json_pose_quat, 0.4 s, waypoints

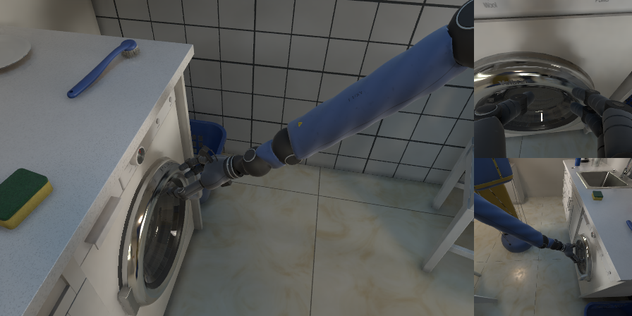R 1033 119 617, 64 56 -53, 62 -78 -8, 67, tips 0 -45 176, 15 44 178, -15 44 178. Camera 369 351 1389, 60 -38 -71, -54 -84 0
{"arm": {"position": [1.033, 0.119, 0.617], "rotation": [0.190, -0.833, -0.268, -0.444], "gripper": 0.067, "thumb": [0.000, -0.045, 0.176], "index": [0.015, 0.044, 0.178], "middle": [-0.015, 0.044, 0.178]}}

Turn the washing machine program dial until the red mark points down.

{"arm": {"position": [1.041, 0.127, 0.617], "gripper": 0.066, "thumb": [0.000, -0.046, 0.177]}}
